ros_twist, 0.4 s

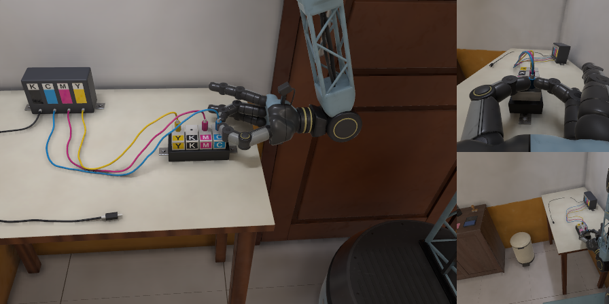R 670 -142 71, 100 1 -1, 1 -100 0, 5, tips 0 -16 159, 30 102 174, 0 12 161, -30 96 176. Base. Camera 744 563 634, -10 -73 -67, -99 9 5

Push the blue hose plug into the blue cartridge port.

twist: {linear: {x: 0.000, y: -0.001, z: 0.006}, angular: {x: 0.00, y: 0.00, z: 0.00}}
gripper: {position: 0.009}
thumb: {thumb_x: 0.000, thumb_y: -0.006, thumb_z: 0.000}
index: {index_x: 0.000, index_y: 0.000, index_z: 0.000}
middle: {middle_x: 0.000, middle_y: 0.007, middle_z: 0.001}
ring: {ring_x: 0.000, ring_y: 0.000, ring_z: 0.000}
cmd_vel: {linear: {x: 0.000, y: 0.000}, angular: {z: 0.000}}
